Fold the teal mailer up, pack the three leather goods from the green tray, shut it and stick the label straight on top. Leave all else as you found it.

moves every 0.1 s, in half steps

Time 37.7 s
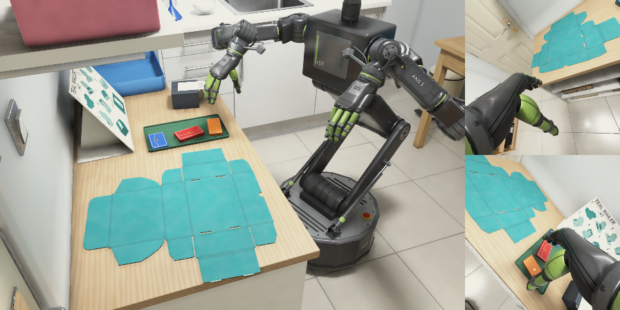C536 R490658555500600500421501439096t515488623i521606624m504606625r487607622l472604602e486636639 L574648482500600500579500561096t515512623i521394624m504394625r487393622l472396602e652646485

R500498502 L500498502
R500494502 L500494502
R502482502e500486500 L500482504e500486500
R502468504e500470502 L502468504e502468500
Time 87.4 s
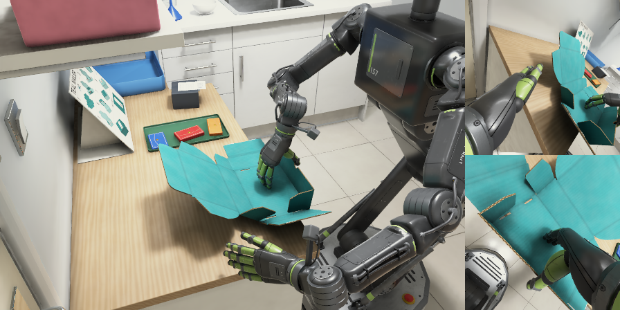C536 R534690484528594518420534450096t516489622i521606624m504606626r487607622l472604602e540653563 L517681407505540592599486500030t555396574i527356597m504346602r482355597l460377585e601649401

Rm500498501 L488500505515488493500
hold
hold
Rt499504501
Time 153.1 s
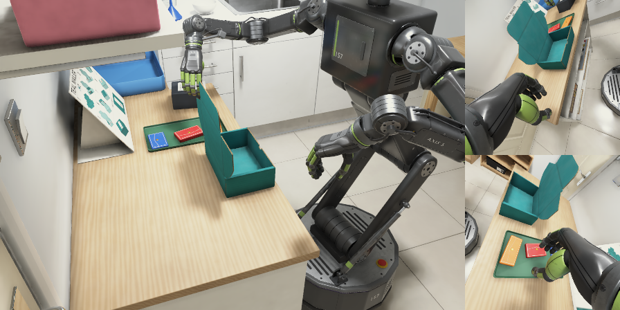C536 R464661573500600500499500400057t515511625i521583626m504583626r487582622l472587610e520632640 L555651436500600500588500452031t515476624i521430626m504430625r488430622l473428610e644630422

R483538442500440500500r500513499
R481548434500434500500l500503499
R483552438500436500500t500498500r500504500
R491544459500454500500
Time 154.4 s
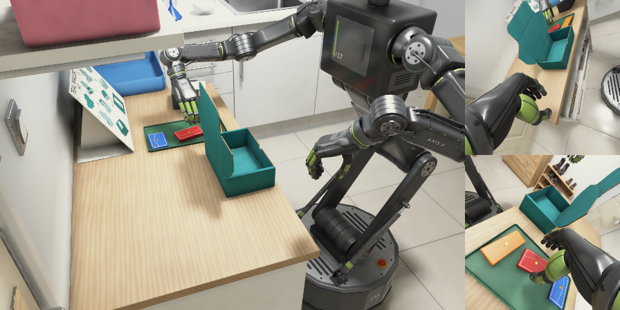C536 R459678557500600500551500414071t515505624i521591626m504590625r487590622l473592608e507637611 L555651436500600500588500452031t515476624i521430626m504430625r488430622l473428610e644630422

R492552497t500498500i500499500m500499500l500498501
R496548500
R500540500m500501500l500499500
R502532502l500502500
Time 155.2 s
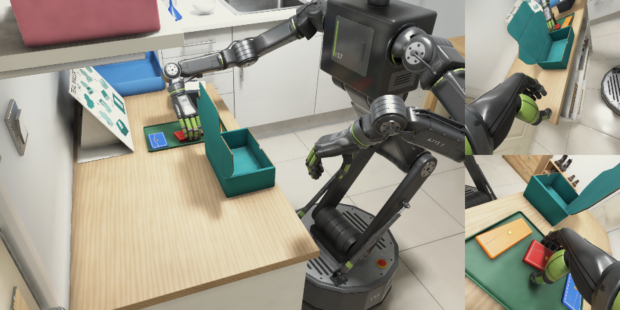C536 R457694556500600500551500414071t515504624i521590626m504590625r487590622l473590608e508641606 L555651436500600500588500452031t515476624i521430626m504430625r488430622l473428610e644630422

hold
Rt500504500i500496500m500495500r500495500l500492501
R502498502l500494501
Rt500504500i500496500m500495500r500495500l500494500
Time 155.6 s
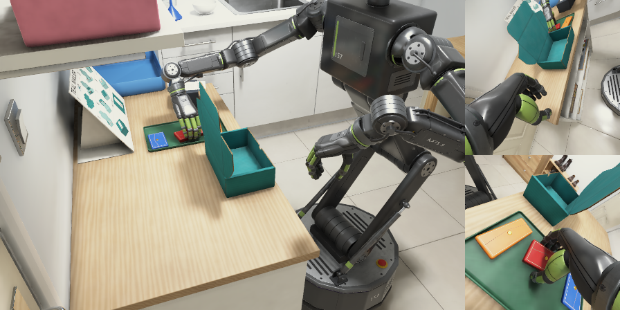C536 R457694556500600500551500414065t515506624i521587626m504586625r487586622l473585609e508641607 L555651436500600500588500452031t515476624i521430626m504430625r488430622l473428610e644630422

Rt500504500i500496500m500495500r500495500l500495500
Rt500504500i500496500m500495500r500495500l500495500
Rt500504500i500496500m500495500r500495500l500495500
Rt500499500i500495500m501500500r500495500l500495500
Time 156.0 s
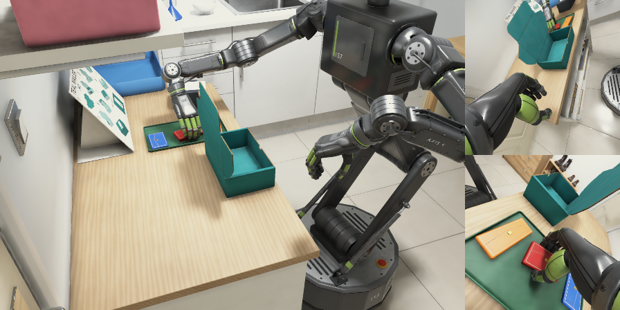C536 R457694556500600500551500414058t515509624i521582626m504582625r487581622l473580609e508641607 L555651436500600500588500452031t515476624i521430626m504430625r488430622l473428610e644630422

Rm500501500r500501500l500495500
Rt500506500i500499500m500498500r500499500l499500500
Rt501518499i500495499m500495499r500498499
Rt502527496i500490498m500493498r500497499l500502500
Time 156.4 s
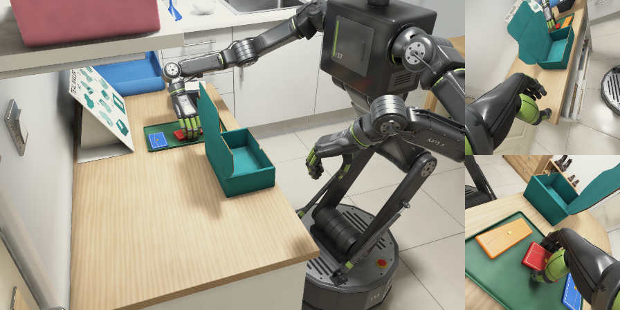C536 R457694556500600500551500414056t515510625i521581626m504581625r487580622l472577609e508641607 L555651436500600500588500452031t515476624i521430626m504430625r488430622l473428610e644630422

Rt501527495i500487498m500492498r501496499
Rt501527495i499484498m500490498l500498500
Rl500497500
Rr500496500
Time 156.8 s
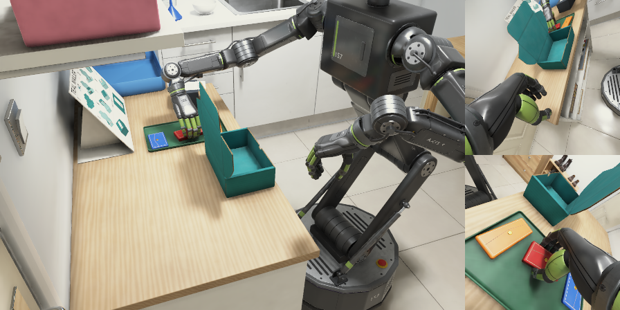C536 R457694556500600500551500414050t516514624i521579625m504579625r488579621l473576609e508641607 L555651436500600500588500452031t515476624i521430626m504430625r488430622l473428610e644630422

Ri500485498r500496500
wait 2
R502500500
hold
R502496502t499525495r500496500
R502486502
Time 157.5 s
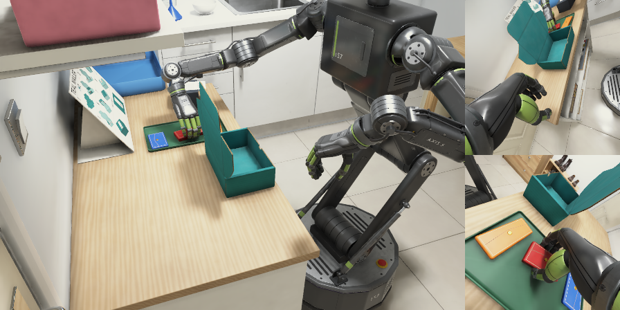C536 R457694556500600500551500414050t516514624i521579625m504578625r488578621l473575609e508641607 L555651436500600500588500452031t515476624i521430626m504430625r488430622l473428610e644630422

R502474502
R502460502
R502448500
R500434500
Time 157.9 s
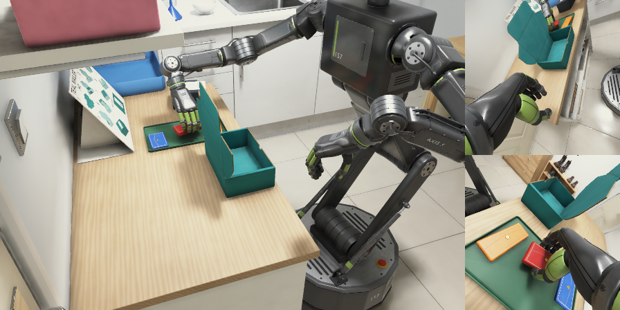C536 R457686556500600500551500414050t515514624i521578625m504578625r487578622l473575609e507639608 L555651436500600500588500452031t515476624i521430626m504430625r488430622l473428610e644630422

R500428502
R502440502
R502458502
R502478502
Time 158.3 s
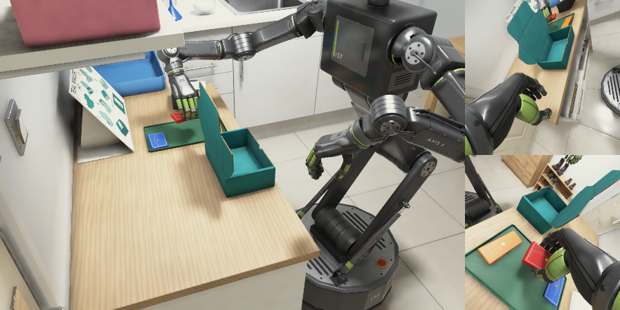C536 R457674556500600500551500414050t515514624i521578625m504578625r487578622l473575609e506635610 L555651436500600500588500452031t515476624i521430626m504430625r488430622l473428610e644630422

hold
R502498500
hold
R504496502500502500500
R517486509500510500500
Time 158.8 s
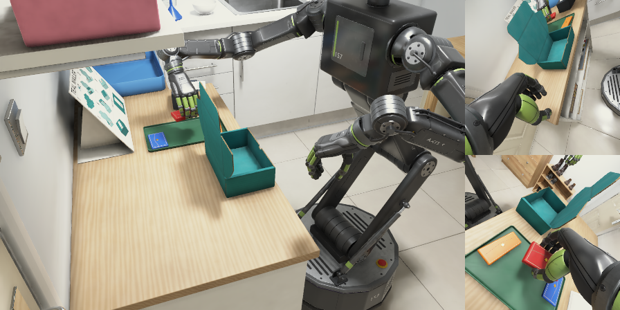C536 R457673556500600500551500414050t515514624i521578625m504578625r487578622l473575609e506635610 L555651436500600500588500452031t515476624i521430626m504430625r488430622l473428610e644630422

R537478517500522500500e525510560
R563476517500536502500
R583478511500546502500
R593482487498544500500
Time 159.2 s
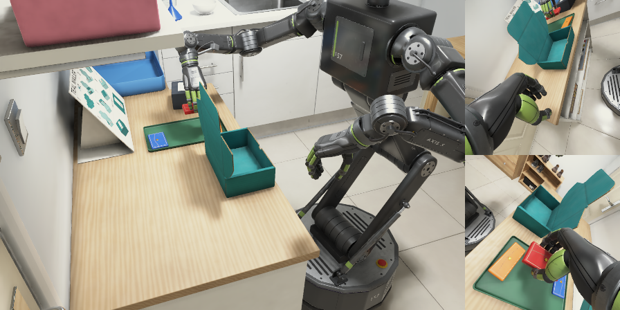C536 R470668559499600501527501404050t515514624i521578625m504578625r487578622l473575609e515638628 L555651436500600500588500452031t515476624i521430626m504430625r488430622l473428610e644630422

R594490449498532500500
R585496415500518498500
R565498391500508498500
R550498382
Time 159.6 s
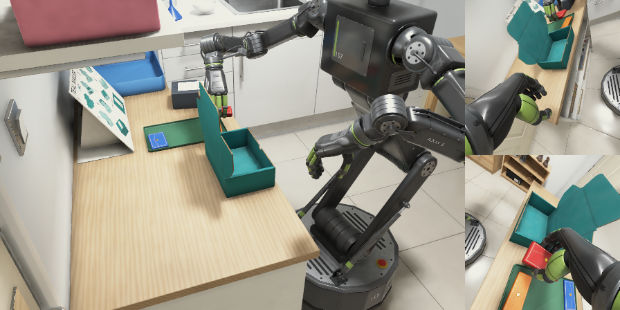C536 R488667542500600500511500401050t515514624i521578625m504578625r487578622l473575609e517643627 L555651436500600500588500452031t515476624i521430626m504430625r488430622l473428610e644630422

R542498379
R539500387
R538502399500502502500
R539506411500504502500
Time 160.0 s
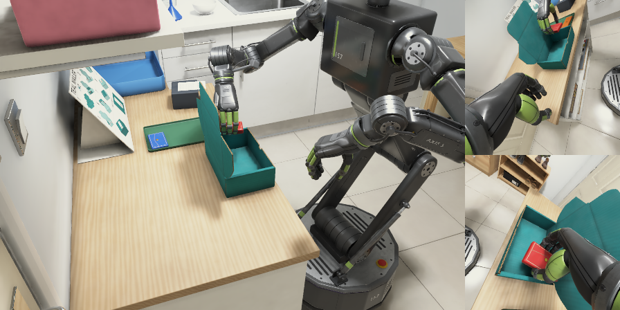C536 R496668520500600500511500401050t515514624i521578625m504578625r487578622l473575609e512648606 L555651436500600500588500452031t515476624i521430626m504430625r488430622l473428610e644630422

R541508417498504500500
R540514423498504500500
R538520429500504502500
R528532446500504502500
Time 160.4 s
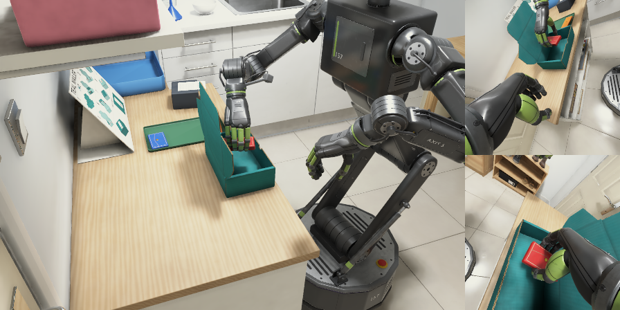C536 R505671501500600500508500400050t515514624i521578625m504578625r487578622l473575609e513651591 L555651436500600500588500452031t515476624i521430626m504430625r488430622l473428610e644630422

R512550473t499525495m501492499
R500562494
R496564504498500500500
R496556504
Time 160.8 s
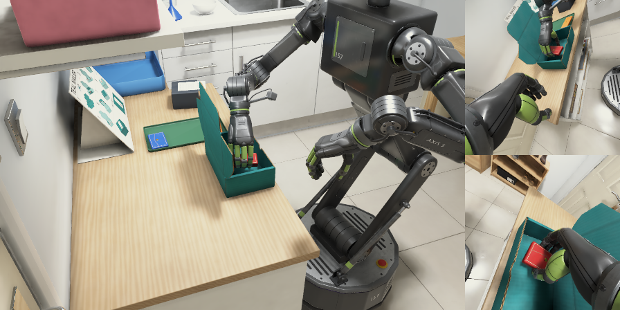C536 R507684495500600500506500400050t515514624i521578625m504579625r487578622l473575609e517656590 L555651436500600500588500452031t515476624i521430626m504430625r488430622l473428610e644630422

R498544502
R500532502
R502528504
R502518502
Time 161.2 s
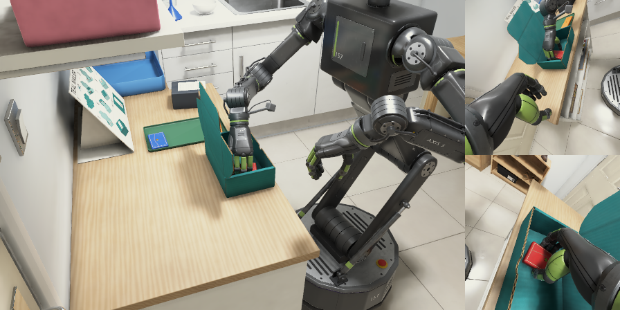C536 R506692495500600500506500400050t515514624i521578625m504579625r487578622l473575609e520658591 L555651436500600500588500452031t515476624i521430626m504430625r488430622l473428610e644630422

R500508502
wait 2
Rt500513498i500493499m500496499r500498500
Rt500499500i500499500m500499500r500499500
Rt500498500i500502500m500502500r500502500l500502500
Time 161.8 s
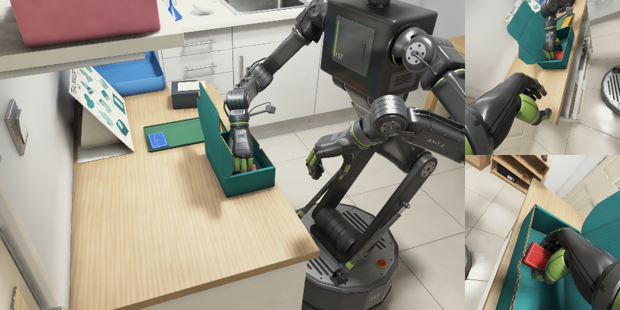C536 R506694495500600500506500400052t515511624i521578625m504579625r487578622l473575609e520659591 L555651436500600500588500452031t515476624i521430626m504430625r488430622l473428610e644630422

R502498504t500497500i500504500m500505500r500505500l500505500
Rt500493500i500510500m500511500r500510500l500513500
Rt500493500i500511500m500510500r500510500l500512500
Rt500496500i500506500m500505500r500506500
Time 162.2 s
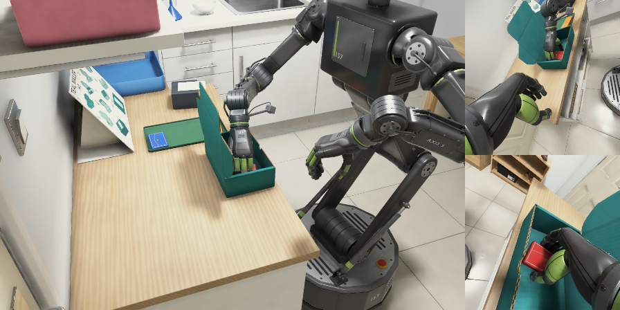C536 R506694495500600500506500400070t515504624i521589626m504589625r487588622l472588609e520659591 L555651436500600500588500452031t515476624i521430626m504430625r488430622l473428610e644630422

Ri500501500l500502499
Rt500501500l500502499
hold
R500488502
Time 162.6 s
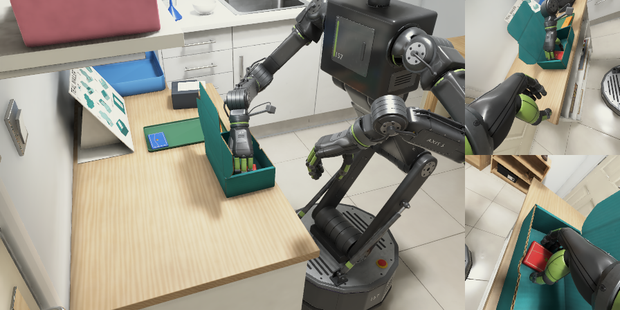C536 R506694495500600500506500400071t515504624i521590625m504590625r487590622l473588609e520659591 L555651436500600500588500452031t515476624i521430626m504430625r488430622l473428610e644630422

R502470502
R506448502
R512426505
R507416519
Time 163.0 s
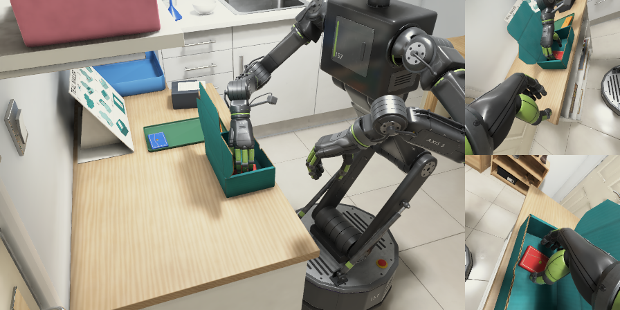C536 R508683495500600500506500400071t515504624i521590625m504590625r487590622l473588609e517656590 L555651436500600500588500452031t515476624i521430626m504430625r488430622l473428610e644630422

R493418542500498500500
R472432568500496500500
R450454596500494498500
R441474616500494498500
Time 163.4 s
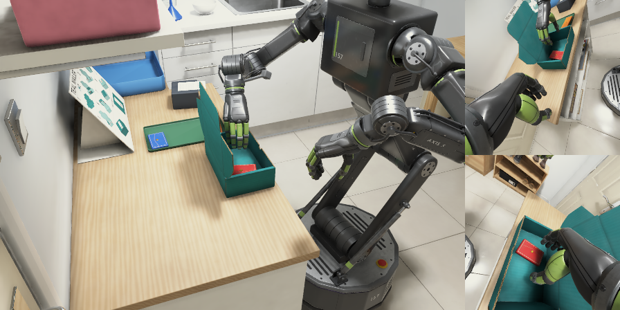C536 R502669509500600500509500400071t515504624i521590625m504590625r487590622l473588609e513650601 L555651436500600500588500452031t515476624i521430626m504430625r488430622l473428610e644630422

R444484626500496498500
R454490629500500500500
R463496631500508500500
R471498612500530500500
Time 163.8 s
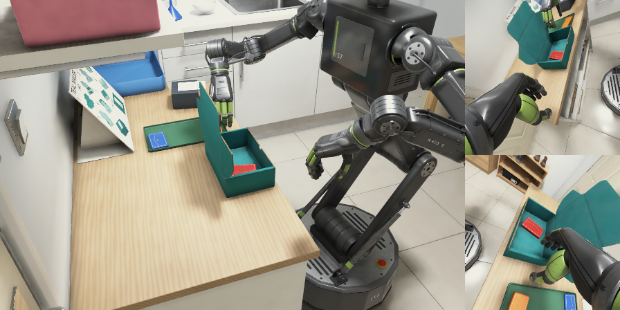C536 R491667537500600500508500400071t515504624i521590625m504590625r487590622l473588609e517644625 L555651436500600500588500452031t515476624i521430626m504430625r488430622l473428610e644630422

R480500579500562500500e546486578
R482504549502584500500
R477504530502590500500
R470504520500590502500
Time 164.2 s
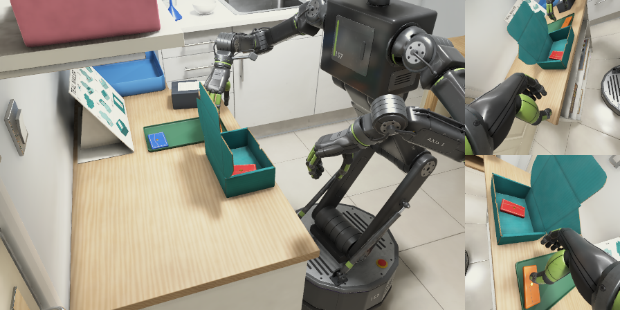C536 R485668550500600500453500412071t515504624i521590626m504590625r487590622l473588609e525642638 L555651436500600500588500452031t515476624i521430626m504430625r488430622l473428610e644630422

R465510515500590502500
R466518517500588500500
R474526522502586500500
R486526523502572502500
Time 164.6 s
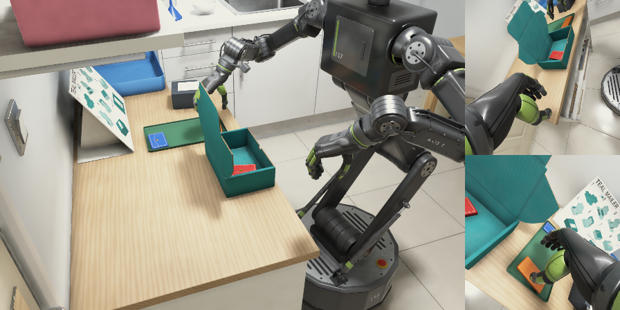C536 R478672554500600500408500460071t515504624i521590626m504590625r487590622l473588609e526649632 L555651436500600500588500452031t515476624i521430626m504430625r488430622l473428610e644630422

R498522520500550502500
R505514514500530500500
R503506508
R502500502502502500500
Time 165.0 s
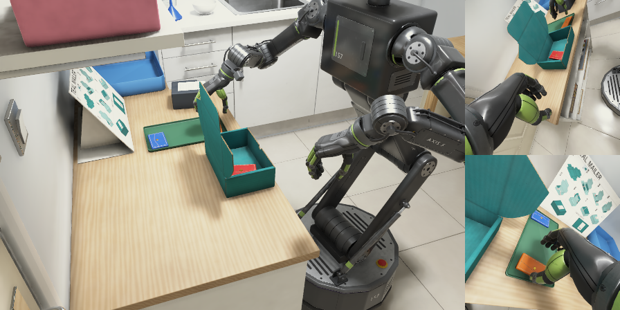C536 R478675557500600499401500485071t515504624i521590626m504590625r487590622l473588609e528653629 L555651436500600500588500452031t515476624i521430626m504430625r488430622l473428610e644630422

hold
hold
R500506528t500504500i500499500m500499500r500497500l499501500
R498514554500498500500t501512500i500495500m500497500
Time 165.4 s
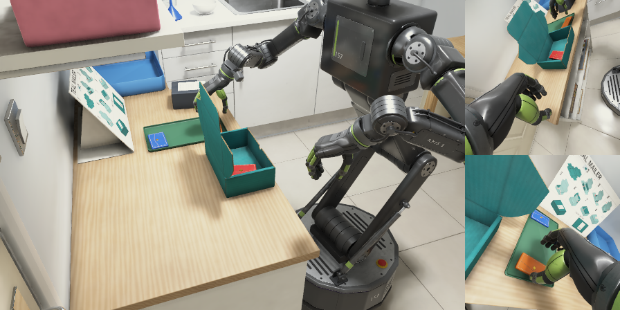C536 R477676559500600500401500485070t515505624i521590625m504590625r487589622l473588610e529652631 L555651436500600500588500452031t515476624i521430626m504430625r488430622l473428610e644630422

R499516564t500504500i500498500m500499500
R499516558t500512499i500493500m500495499
R499528534t500496500i500499500m500498500l500501500
R499544510
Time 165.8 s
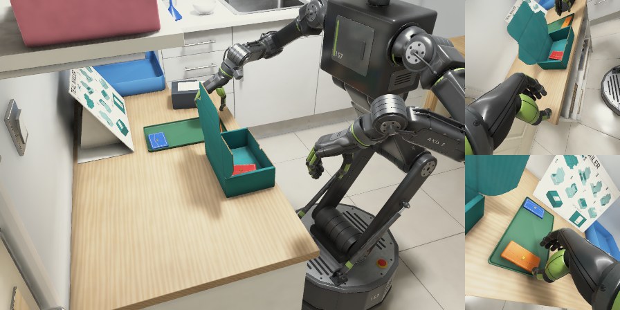C536 R477681571500600500401500484055t515515624i521584626m504585625r487587622l473589609e535647642 L555651436500600500588500452031t515476624i521430626m504430625r488430622l473428610e644630422

R502550500
R502548500t500497500i500501500l499502499
R502540502
R500530502
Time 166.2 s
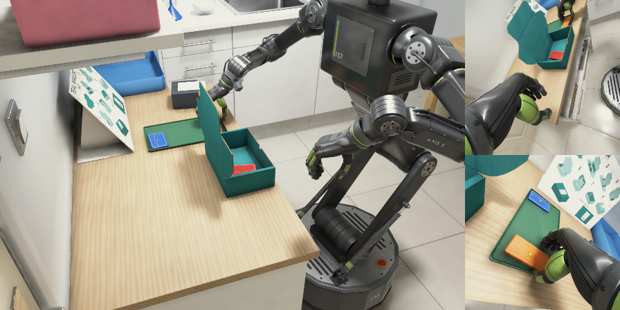C536 R477691570500600500401500484063t515508624i521585626m504586625r487587622l473588610e538650642 L555651436500600500588500452031t515476624i521430626m504430625r488430622l473428610e644630422

R494518500
R488506499
R484504499
R482504499
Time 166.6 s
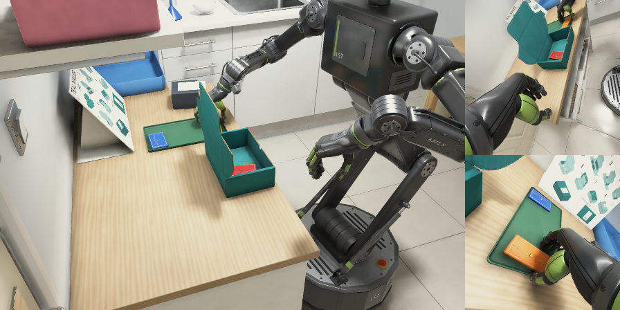C536 R475693570500600500401500484068t515503624i521585626m504586625r487587622l473587610e538651640 L555651436500600500588500452031t515476624i521430626m504430625r488430622l473428610e644630422

R488506499t501506501
Rt501507501
R500504502t501508501
Rt501509501
R498506502t501508500i500495500m500495500r500496500l500499499
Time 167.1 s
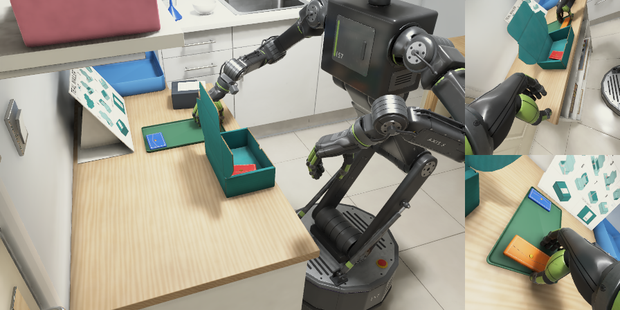C536 R473693570501600500401501484066t515504624i521585626m504586625r487587622l473587610e537652639 L555651436500600500588500452031t515476624i521430626m504430625r488430622l473428610e644630422

Rt501506500l500499499
Ri500495500m500495500r500495500l499500499
Rt500506500i500495500m500495500r500495500l499502499
Ri500495500m500495500r500495500l499503498
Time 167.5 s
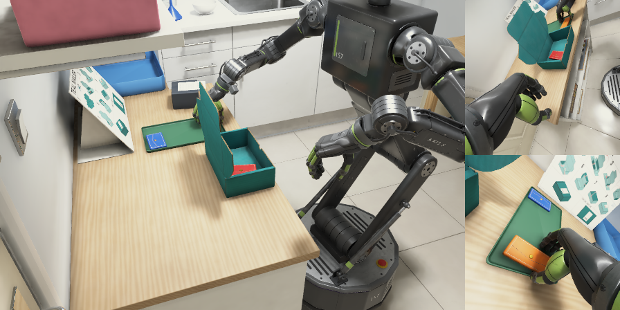C536 R473693570501600500401501484059t514505624i521579626m504579626r487581622l473583611e537652639 L555651436500600500588500452031t515476624i521430626m504430625r488430622l473428610e644630422

Ri500495500m500495500r500495500l499503498
Rt501507501i500495500m500495500r500495500l499508498
Ri500494500m500495500r500494499
Rt501507500i500494500m500495500r500494499
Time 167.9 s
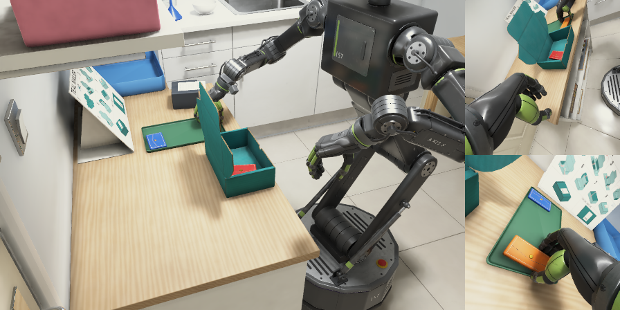C536 R473693570501600500401501484053t514506624i521573626m504574626r487576622l473586610e537652639 L555651436500600500588500452031t515476624i521430626m504430625r488430622l473428610e644630422

Rt501501500i500494500m500495500r500495500
Ri500497500m500495500r500496500
Ri500500499m500494500r500495500
Rt501503500i500498499m500499499r500493500
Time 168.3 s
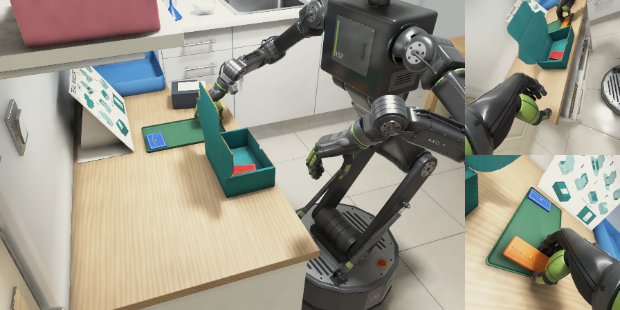C536 R473693570500600500401500484048t514505624i521568625m504567626r487568621l472590609e537652639 L555651436500600500588500452031t515476624i521430626m504430625r488430622l473428610e644630422

Rt501514500i500493499m500498499r500494500
Rt502525498i500489498m500496498r500498499l500499500
Rt502531496i499487496m500494498r500497499
Rl500499500
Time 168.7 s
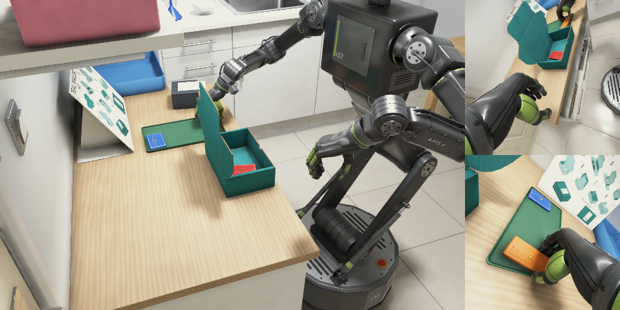C536 R473693570500600500401500484044t515507624i521566625m504566625r487565621l472589609e537652639 L555651436500600500588500452031t515476624i521430626m504430625r488430622l473428610e644630422

Rt502531496i499486496m500493498l500498501
Rt502530496r501497499
Rr501496499
Rl500501500
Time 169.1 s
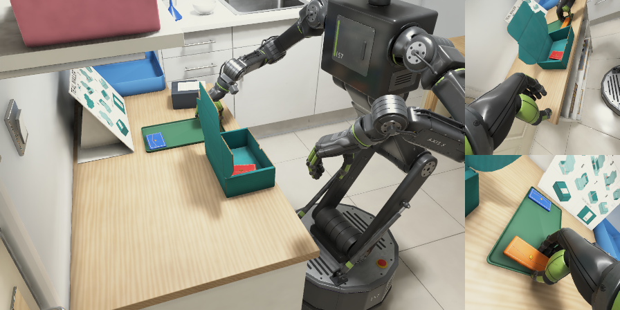C536 R473693570501600500401501484042t514508624i520565625m504565625r488564621l472588610e537652639 L555651436500600500588500452031t515476624i521430626m504430625r488430622l473428610e644630422

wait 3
R500502502
R500492502
R498478502
R498460500
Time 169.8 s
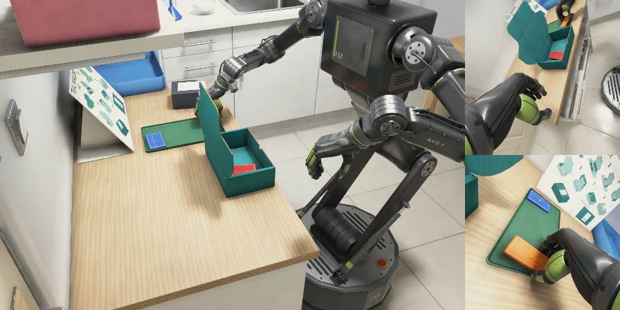C536 R473690570500600500401500484042t515509624i520566625m504566625r488564621l472588610e537651640 L555651436500600500588500452031t515476624i521430626m504430625r488430622l473428610e644630422

R502448500
R502434500
R502428500
R502438500t500529495i500485495r500497499
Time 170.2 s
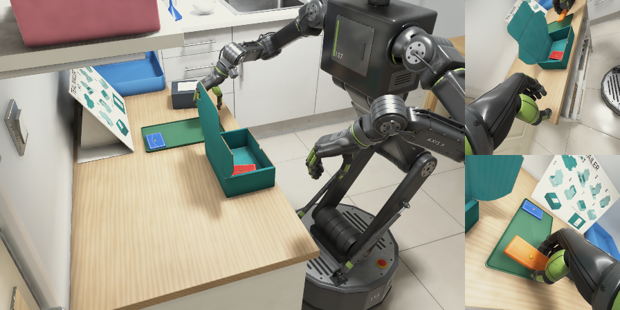C536 R473677570499600500401500484042t515509624i520566625m504566625r488564621l472588610e533648640 L555651436500600500588500452031t515476624i521430626m504430625r488430622l473428610e644630422

R502458502
R500478502
hold
hold
hold
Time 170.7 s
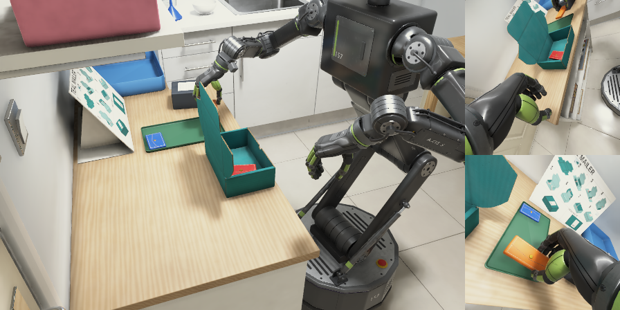C536 R473673570500600500401500484042t515509624i521566625m504566625r488564621l472588610e531646640 L555651436500600500588500452031t515476624i521430626m504430625r488430622l473428610e644630422

R501492484500482500500
R503486466500460500500
R508480452498436498500
R517478443498418498500
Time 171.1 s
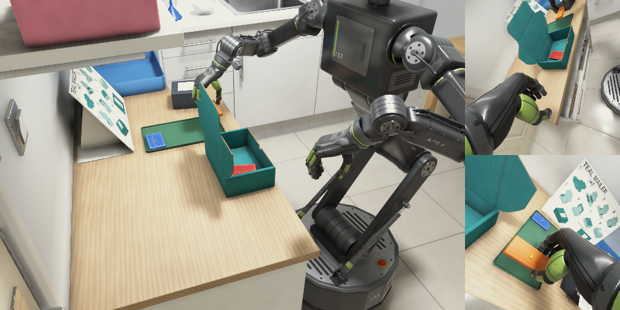C536 R474671563500600500410501456042t515509624i521566625m504566625r488564621l472588610e528644639 L555651436500600500588500452031t515476624i521430626m504430625r488430622l473428610e644630422

R534480449498408500500
R550486456498404500500
R555490462498404500500
R553492460498406500500
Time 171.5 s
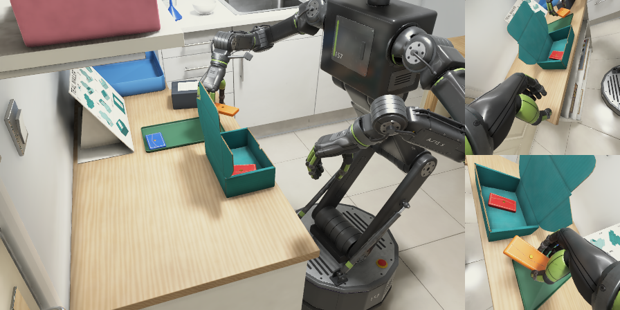C536 R483668553500600500460500408042t515509624i521566625m504566625r488564621l472588610e525639639 L555651436500600500588500452031t515476624i521430626m504430625r488430622l473428610e644630422

R545494437498414498500
R535496411500428498500
R533498388500456500500
R536498378
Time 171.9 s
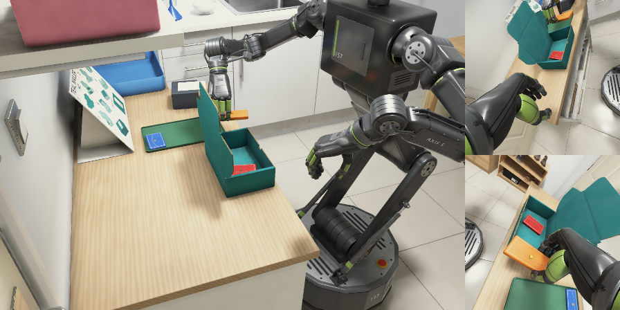C536 R491667534500600500511500401042t515509624i521566625m504566625r488564621l472588610e515644622 L555651436500600500588500452031t515476624i521430626m504430625r488430622l473428610e644630422

R534500382500500500500
R527504392500504500500
R520510399498506500500
R514516407498506502500
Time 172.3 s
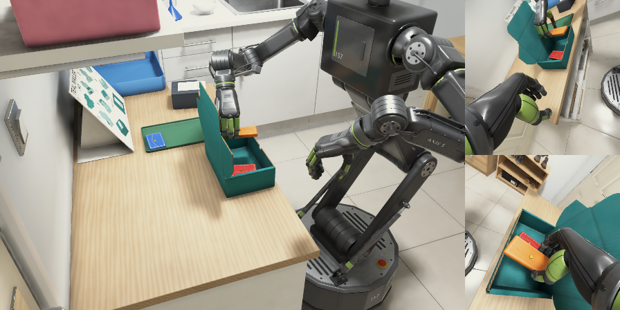C536 R497669509500600500510500400042t515509624i521566625m504566625r488564621l472588610e511648600 L555651436500600500588500452031t515476624i521430626m504430625r488430622l473428610e644630422

R508526422500506502500
R505538442
R500554470498502500500
R495564494
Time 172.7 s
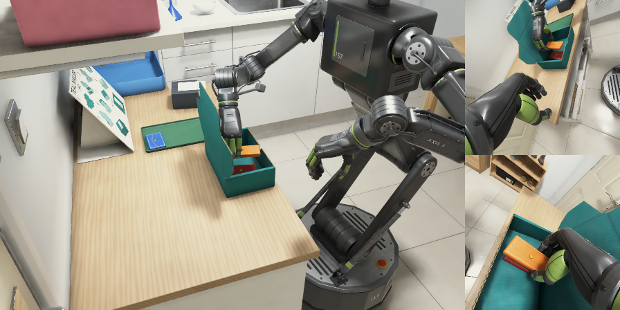C536 R498677495500600501507501400042t515509624i521566625m504566625r488564621l472588610e513650588 L555651436500600500588500452031t515476624i521430626m504430625r488430622l473428610e644630422

R496556504
R498542504
R500532502
R502528502
